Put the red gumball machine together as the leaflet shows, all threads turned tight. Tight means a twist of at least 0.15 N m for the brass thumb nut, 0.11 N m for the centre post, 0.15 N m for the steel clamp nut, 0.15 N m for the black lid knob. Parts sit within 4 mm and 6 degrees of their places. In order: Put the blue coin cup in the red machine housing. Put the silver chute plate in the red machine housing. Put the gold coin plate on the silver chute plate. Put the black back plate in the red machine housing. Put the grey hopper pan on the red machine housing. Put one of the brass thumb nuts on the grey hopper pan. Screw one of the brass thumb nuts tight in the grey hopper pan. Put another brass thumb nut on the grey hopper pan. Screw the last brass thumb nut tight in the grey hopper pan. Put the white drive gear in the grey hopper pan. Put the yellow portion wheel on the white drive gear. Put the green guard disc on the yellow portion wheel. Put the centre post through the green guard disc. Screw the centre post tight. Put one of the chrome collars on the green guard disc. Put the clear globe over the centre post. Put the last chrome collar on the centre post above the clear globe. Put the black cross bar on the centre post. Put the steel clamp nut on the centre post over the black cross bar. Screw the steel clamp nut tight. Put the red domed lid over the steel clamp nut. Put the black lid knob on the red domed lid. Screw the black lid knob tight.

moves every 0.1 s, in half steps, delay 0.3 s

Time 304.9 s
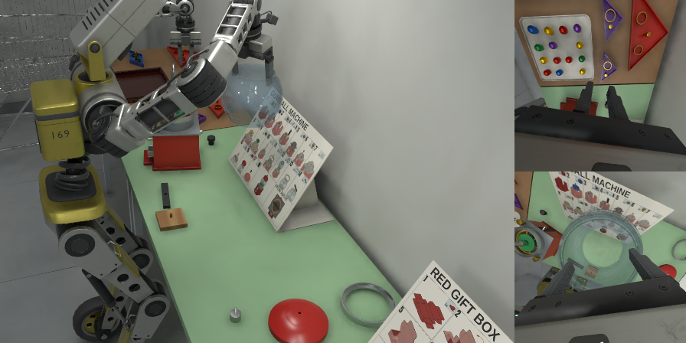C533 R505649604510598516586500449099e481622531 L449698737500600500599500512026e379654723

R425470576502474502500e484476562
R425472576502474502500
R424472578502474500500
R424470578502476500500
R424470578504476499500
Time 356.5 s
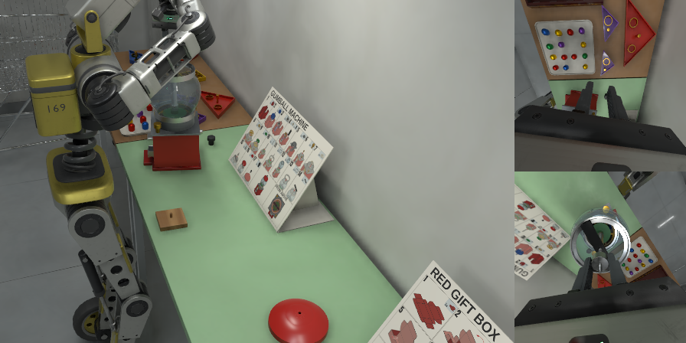C533 R447660663500600500401500512027e471618597 L449679737500600500599500512026e379635723

R500502500500500502500
R500506500
R500510500
R500510500
R500510500
R500510500
R500510500
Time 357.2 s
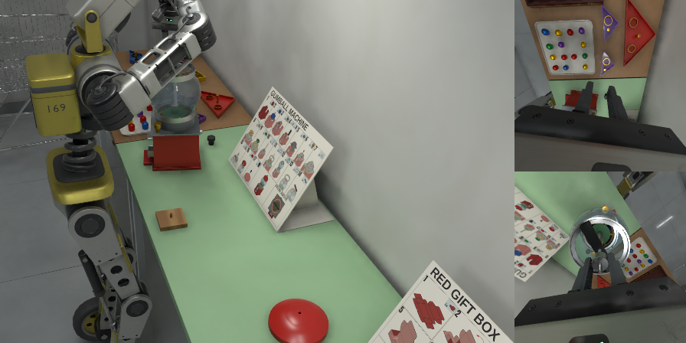C533 R447661663499600500401499512027e472619596 L449679737500600500599500512026e379635723

R500510500
R500510500
R500508500
R500508500
R500510500
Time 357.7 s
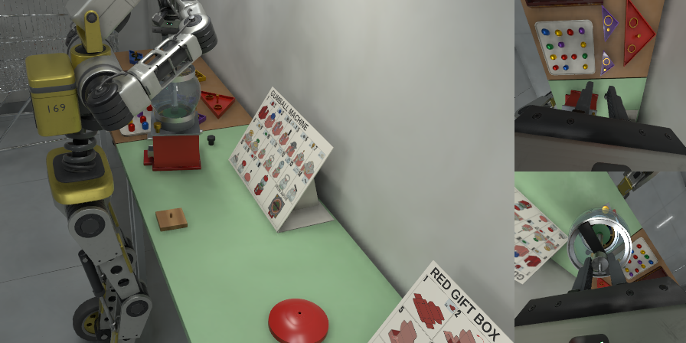C533 R447664663499600500401499512027e473620597 L449679737500600500599500512026e379635723

R500510500
R500510500
R500510500
R500510500
R500510500
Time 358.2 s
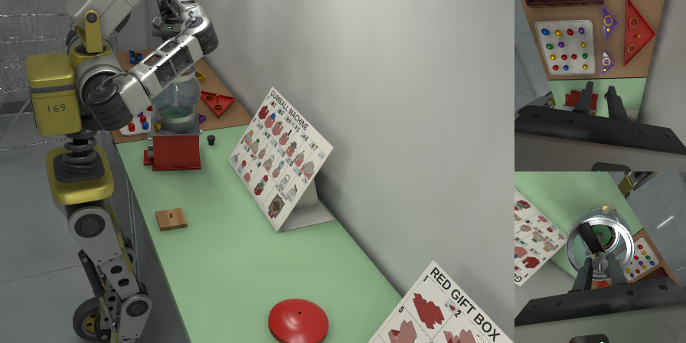C533 R447667663499600500401499512027e474622597 L449679737500600500599500512026e379635723

R498506500
R498504498
hold
R498500500
hold
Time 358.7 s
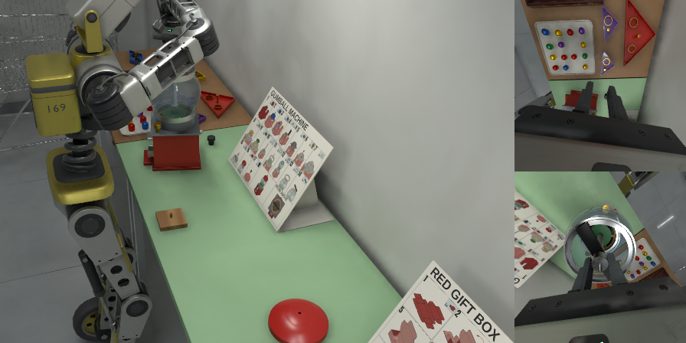C533 R447669663500600501401500512027e474622597 L449679737500600500599500512026e379635723

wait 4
R498500498500546500500
R498500498500594500500
R498500498500610500500
R498500498500612500500
R498500498500612502500
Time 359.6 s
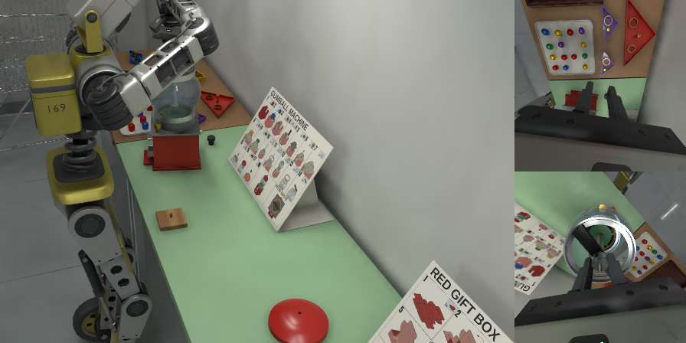C533 R447669664500600501410500544027e474621596 L449679737500600500599500512026e379635723

R498500498500612502500e489474494
R496500499500612500500
R496500501500612500500
R496500501500612502500
R496500501500612502500
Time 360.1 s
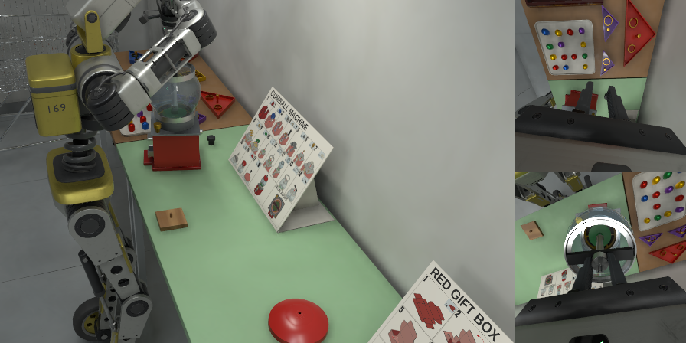C533 R447669663500600500494500600027e471615595 L449679737500600500599500512026e379635723

R496500501500612502500
R496500501500612500500e479472496
R496500501500612500500
R498500500500612502500
R498500502500612500500
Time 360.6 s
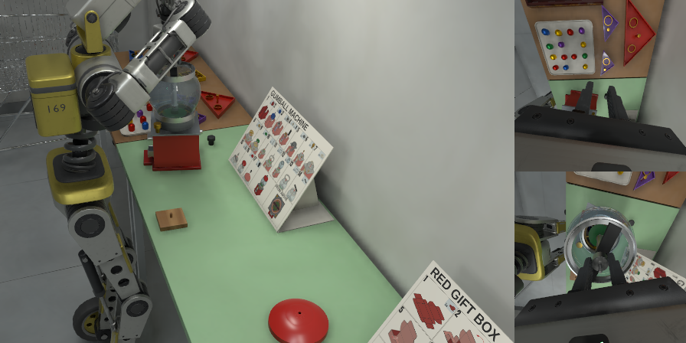C533 R447669663500600500583500555027e467609594 L449679737500600500599500512026e379635723

R498500502500612500500e484486499
R498500502502612500500e498496498
R498500502502612500500
R498500502500612502500e498498498
R498500502500612500500e504504499
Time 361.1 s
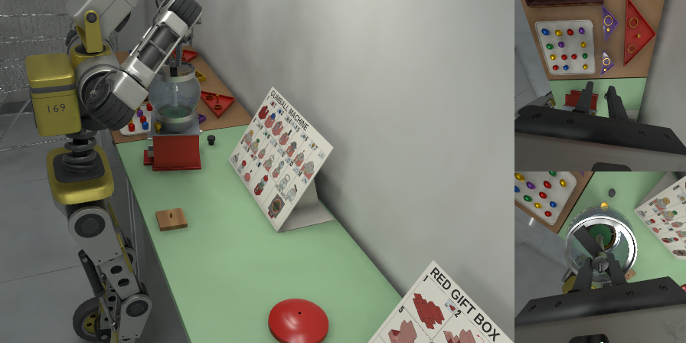C533 R447669663500600500589500454027e463605594 L449679737500600500599500512026e379635723

R500500500500610500500e504502499
R500500500500610502500e502500498
R500500500500612500500e500500498
R500500500500612500500e498498498
R500500500500612500500e502500500
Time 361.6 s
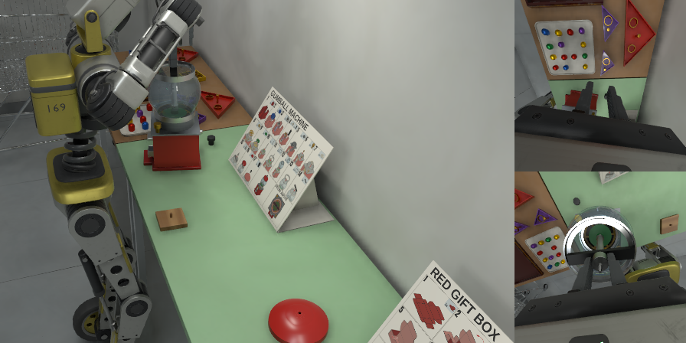C533 R447669663500600500505500400027e462604593 L449679737500600500599500512026e379635723

R500500500500604500500e502500500
R500500500500564500500
R500500500500522500500
hold
hold
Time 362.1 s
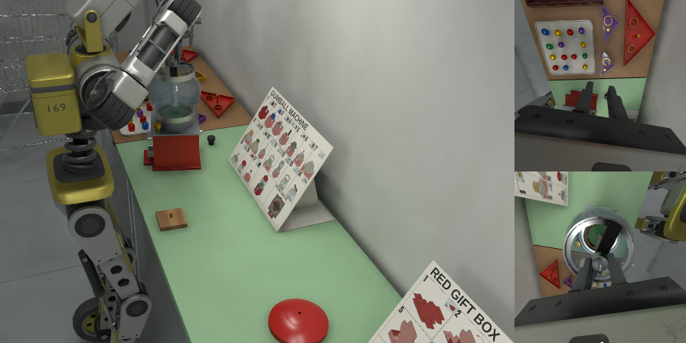C533 R447669663500600500424500435027e462604593 L449679737500600500599500512026e379635723

R500500498500500500510
R500500498500500500508
R500500500
hold
R500500500500474500500
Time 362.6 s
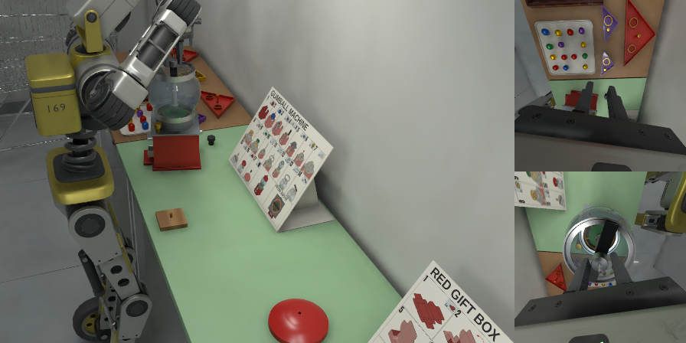C533 R447669663500600500423500436037e462604593 L449679737500600500599500512026e379635723

R500500500500428500500
R500500500500396500500
R500500500500386500500
R500500500500384500500
R500500500500384500500
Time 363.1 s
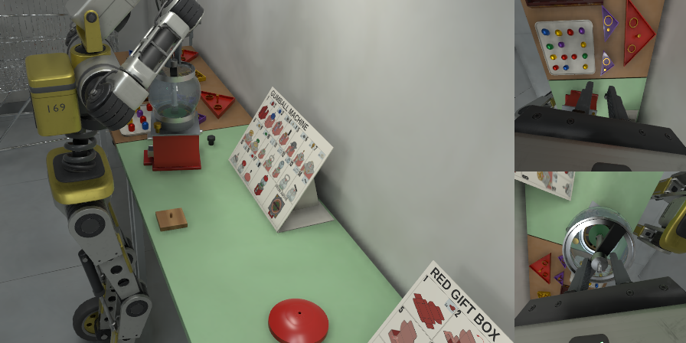C533 R447669663500600500460500408035e465607594 L449679737500600500599500512026e379635723

R500502500500384500500
R500502500500384502500
R500500500500384502500
R500500500502384500500
R500500500502384500500
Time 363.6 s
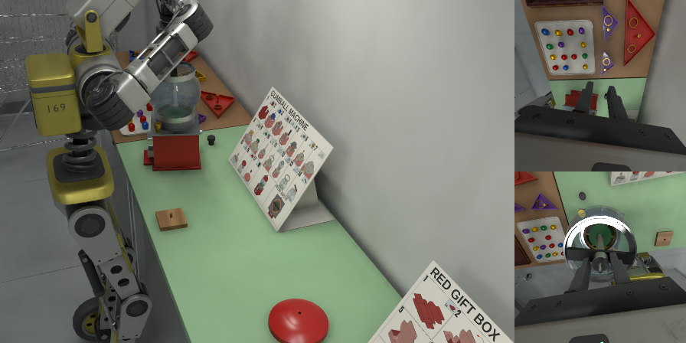C533 R447669663499600500564500423035e470614595 L449679737500600500599500512026e379635723

R500500500500384500500
R500500500500386500500
R498500500500386500500
R498500500500384500500
R500500500500384500500
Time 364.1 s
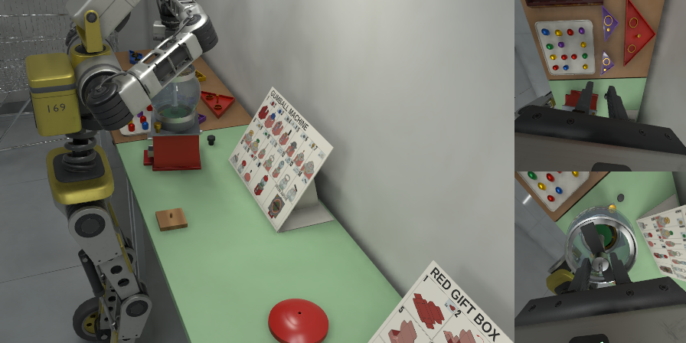C533 R447669663499600500598501521035e473621596 L449679737500600500599500512026e379635723

R502500500502384500500
R500500500502384500500
R500500500500384500500e498494498
R498502500500384500500
R500500500500384500500
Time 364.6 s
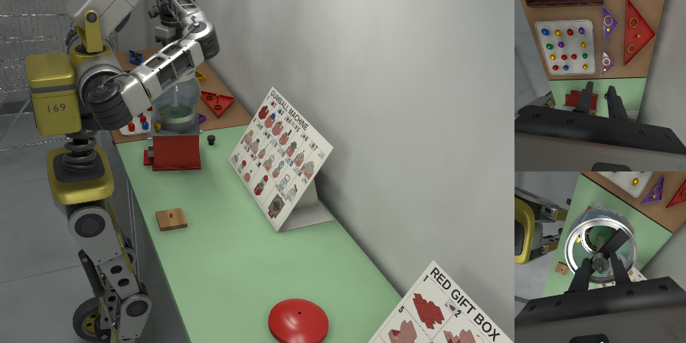C533 R447669663500600500526500597035e475626598 L449679737500600500599500512026e379635723

R502500500500384500500e498496500
R500500502500384500500
R500500500500384500500
R500500500500384500500
R500500500502386500500
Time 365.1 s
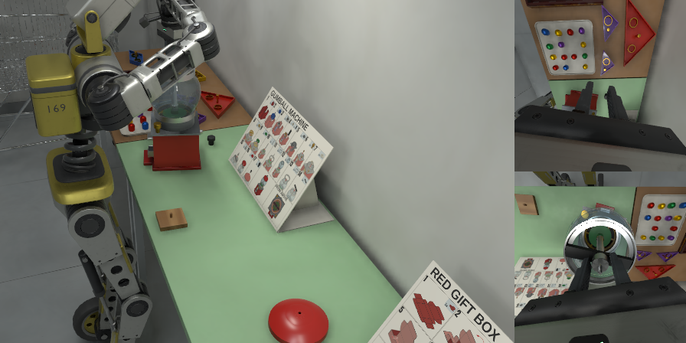C533 R447669663500600500426500567035e475625597 L449679737500600500599500512026e379635723

R500500500500412500500
R500500500500456500500
hold
hold
R500500500500502500465
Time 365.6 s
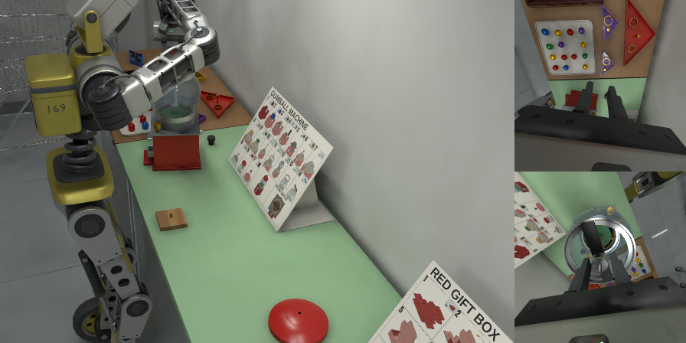C533 R447669663499600500401499489035e475629598 L449679737500600500599500512026e379635723

hold
R498500500500500500500
hold
R498500500500508500500
R498500500500548500500e497486496
R498500500500592500500e492464491
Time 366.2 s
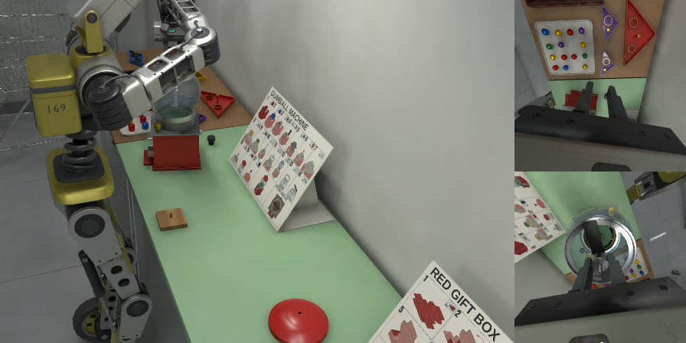C533 R447669663500600500401500489027e475628598 L449679737500600500599500512026e379635723

R498500500500612500500
R498500500498616502500e492470491
R498500500498616502500
R498500500500616500500
R498500500500616500500
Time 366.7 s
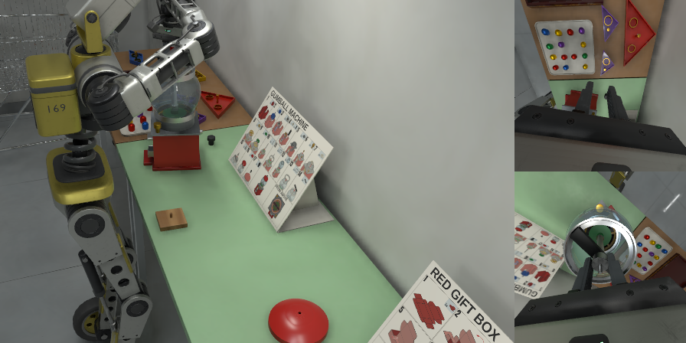C533 R447669663500600501416500554027e474622597 L449679737500600500599500512026e379635723

R498500500500614502500
R498500500500614502500
R498500500498616502500
R498500500498616502500
R498500500500616502500
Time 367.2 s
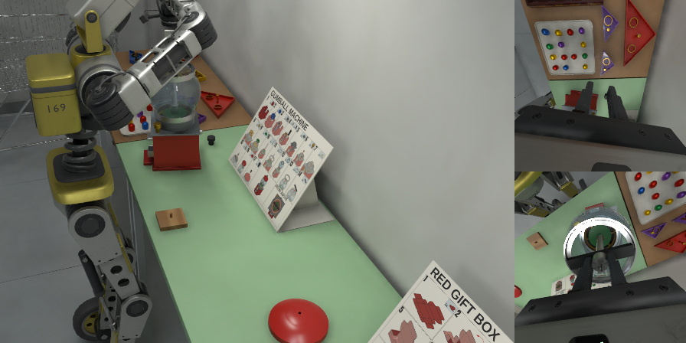C533 R447669663500600501510499600027e472616595 L449679737500600500599500512026e379635723

R498500500500616500500
R498500500498616502500
R498500500498616502500
R498500500498616502500
R498500500500616502500
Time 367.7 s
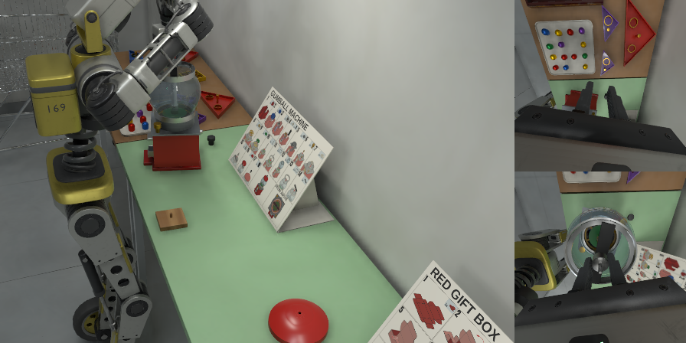C533 R447669663500600501593500537027e468610594 L449679737500600500599500512026e379635723

R498500500500616502500
R498500500500616502500
R498500500500614502500e488490500
R498500500500614502500e498500500
R498500500500616502500e500500500
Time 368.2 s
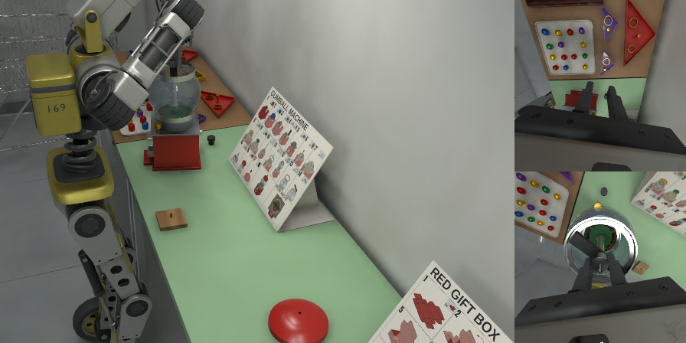C533 R447669663500600501575501434027e462604593 L449679737500600500599500512026e379635723

R498500500500616502500e502500500
R498500500500616502500e506504501
R498500500500616502500e504504501
R498500500500608502500e500500500
R498500500500568502500
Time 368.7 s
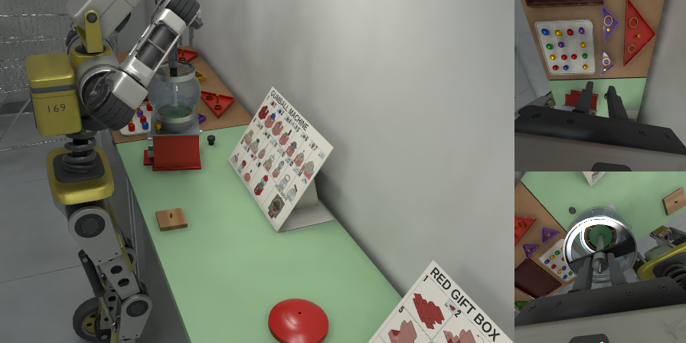C533 R447669663500600501476501403027e462603593 L449679737500600500599500512026e379635723

hold
hold
hold
R498500500500500500510
R498500500500500500509
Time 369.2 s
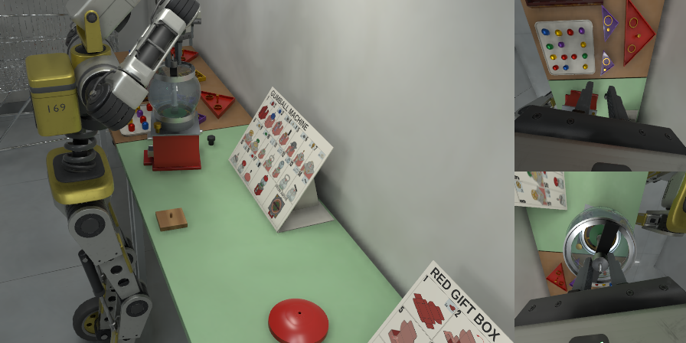C533 R447670663500600501423501436027e461603593 L449679737500600500599500512026e379635723

hold
hold
R502500500500472502500
R502500500500426500500
R500500500500396500500
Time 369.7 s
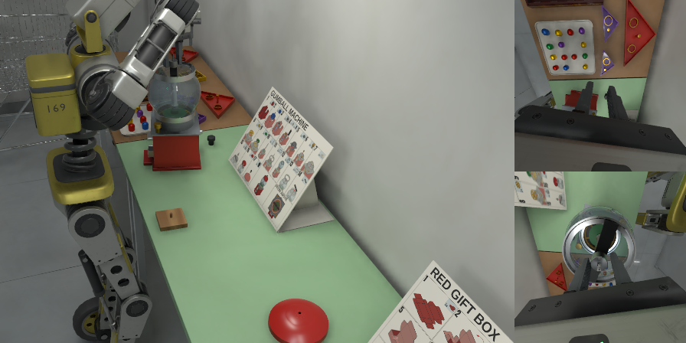C533 R447670663500600501423501436036e461603593 L449679737500600500599500512026e379635723

R500500500500386498500
R502500500500384498500
R500500500500384500500
R500500500500384500500
R500500500500386498500
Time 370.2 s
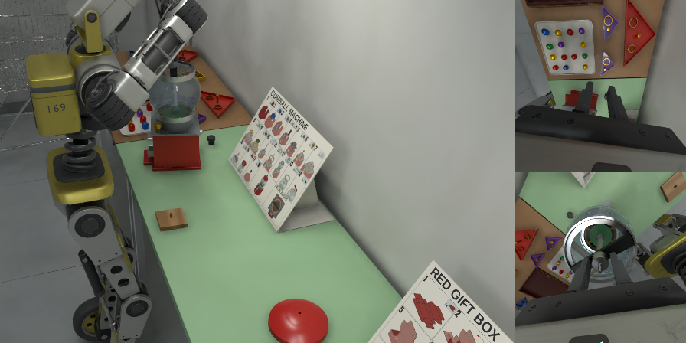C533 R447669663500600500503500400036e467609594 L449679737500600500599500512026e379635723

R500500500500386498500
R500500500500384500500
R500500500500384500500
R500500500500384498500
R500502500500384498500
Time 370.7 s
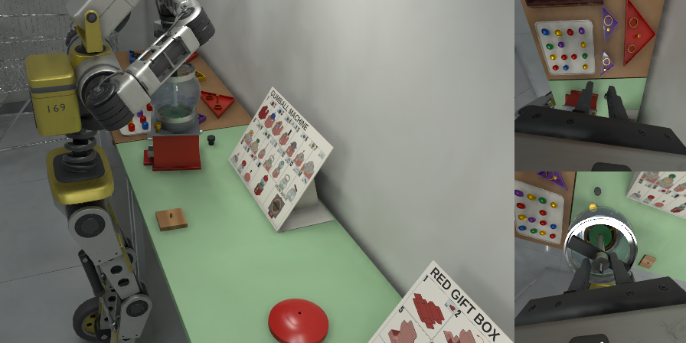C533 R447669663500600500590500457036e472616595 L449679737500600500599500512026e379635723

R500502500500384500500
R500500500500384500500
R500500500500384498500
R498500500500384498500
R498500500498384500500
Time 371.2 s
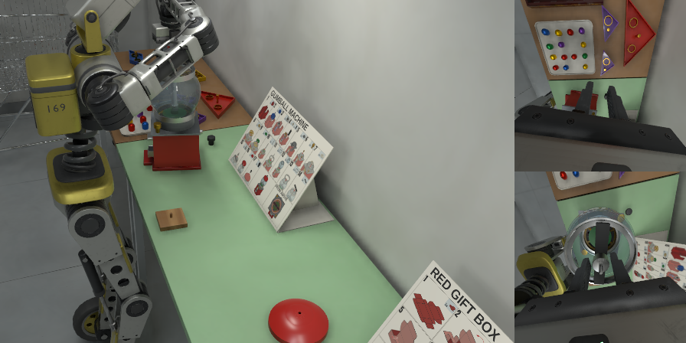C533 R447669663500600501579499561036e474622597 L449679737500600500599500512026e379635723

R500500500500384500500
R502500500500386498500e500494498
R500500500500386498500
R500500500500384500500
R500502500498384500500e499496496
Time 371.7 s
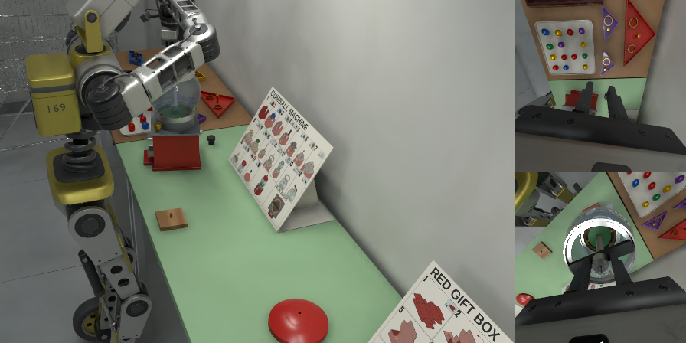C533 R447670663500600501482499598036e475625597 L449679737500600500599500512026e379635723

R500500500500384500500
R500498500500384498500
R500500500500384498500
R500500500500410500500
R500500500500456500500
